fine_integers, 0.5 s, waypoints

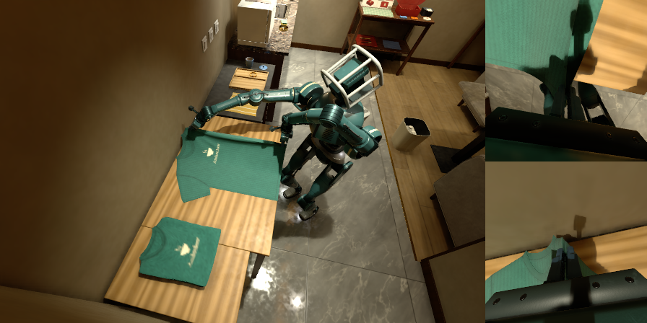R 720 -518 137, 48 -43 -76, -67 -74 0, 7. L 268 -112 137, -1 1 -100, -67 -74 0, 7. Base. Camera 959 542 1159, -32 -51 -80, -87 49 3
71965,-51774,13651,25550,-9885,9380,701,26820,-11233,13708,-29301,11292,189,668,0,0,0

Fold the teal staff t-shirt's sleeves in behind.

71959,-51782,17122,25538,-9872,9401,776,26780,-11234,17112,-29303,11291,196,727,0,-22,4
